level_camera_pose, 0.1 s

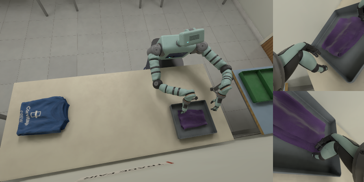R 488 1171 336, 2 99 12, -23 12 -97, 16, tips 13 25 105, 18 53 105, 3 54 105. L 721 1086 350, -1 100 1, 9 -1 100, 42, tips 12 -12 105, 18 -67 106, 4 -67 106. Base. Camera 1202, 6 92 40, 100 -6 0
R622793334502599512477512403016t500500500i500500500m500500500 L680771338499600501509499600042t500500500i500500500m500500500 B500500500

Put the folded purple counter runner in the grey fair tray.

R621792332501600508478509403022t500498500i500503500m500503500 L680772337499600501509499600042t500501500i500499500m500499500
